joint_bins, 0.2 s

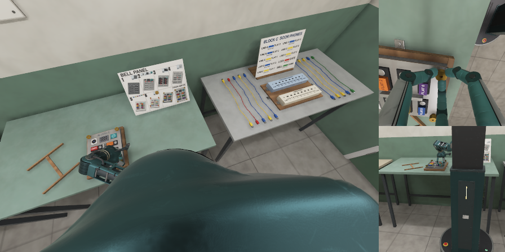R joints -53 20 74 -38 -82 -107, 395 310 910, 0 1 -100, -95 33 0, 17, tips 0 -18 151, 14 8 151, -13 8 151. Torso joints 831. Base. Head -17 62. Camera 91 -18 1707, 45 -14 -88, -30 -96 0

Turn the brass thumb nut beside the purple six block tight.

128 151 89 128 83 205 38 128 128 128 128 128 128 128 127 128 128 128 128 128 128 128
